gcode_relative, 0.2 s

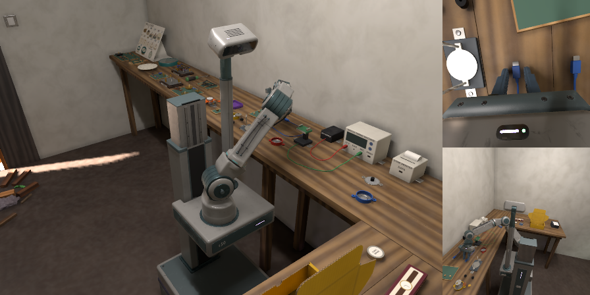R -197 511 27, -34 2 -94, 5 100 0, 29. Base. Camera 973 -597 802, -72 49 -50, 58 82 -3

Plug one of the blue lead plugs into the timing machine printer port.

G91 G1 X-0.1 Y0.2 Z-7.0 A0.0 B0.0 C0.0 S0.0
